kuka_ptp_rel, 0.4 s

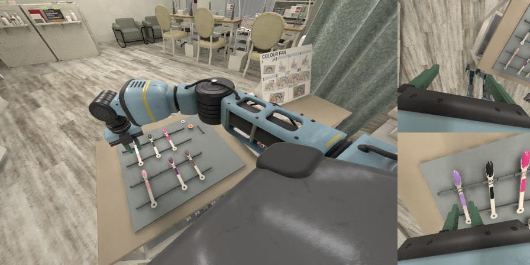R joints 117 7 -94 60 88 -85 62, 610 -36 48, -1 -2 -100, -14 -99 2, 24. L joints 146 59 -85 114 -67 108 -120, 423 287 301, 0 0 -100, 0 -100 0, 110. Torso joints 346. Base. Head -37 47. Camera 198 -48 486, 54 -41 -73, -61 -79 0

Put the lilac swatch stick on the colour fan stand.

R: PTP_REL {A1 -1.57, A2 -0.05, A3 -0.41, A4 -0.02, A5 -1.08, A6 1.28, A7 0.19}
